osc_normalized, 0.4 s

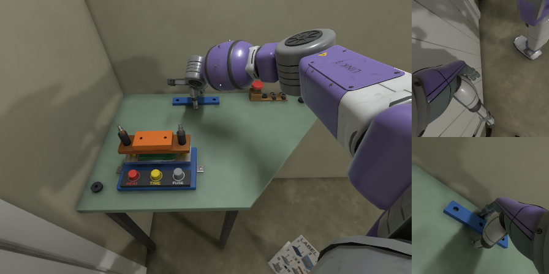R 656 -364 817, 0 0 -100, 82 -57 0, 65, tips 15 19 125, 24 100 126, 6 99 125, -10 40 66. L -34 331 403, -62 17 -76, -78 -7 62, 96, tips 15 12 123, 21 -106 124, 4 -106 125, -13 -107 122. Base. Head -36 50. Camera 149 -45 1307, 52 -38 -77, -59 -81 0

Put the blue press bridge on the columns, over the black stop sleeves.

[0.044, -0.030, -0.003, 0.001, 0.001, 0.013, -0.17, -0.002, 0.009, -0.003, 0.000, -0.022, 0.003, 0.000, -0.020, 0.001, 0.000, 0.000, 0.000, 0.000, 0.000, 0.000, 0.000, 0.000, 0.000, -1.00, 0.000, 0.000, 0.000, 0.000, 0.000, 0.000, 0.000, 0.000, 0.000, 0.000, 0.000, 0.000, 0.000, 0.000, 0.000, 0.000, 0.000]
